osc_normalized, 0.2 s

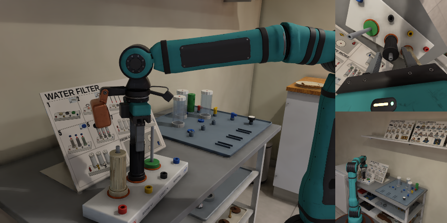R 500 322 148, 0 0 -100, -82 58 0, 55. Camera 10 891 461, 54 -79 -28, -82 -57 4

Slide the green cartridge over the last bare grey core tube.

[0.020, -0.063, 0.191, -0.002, 0.003, 0.000, -0.12]
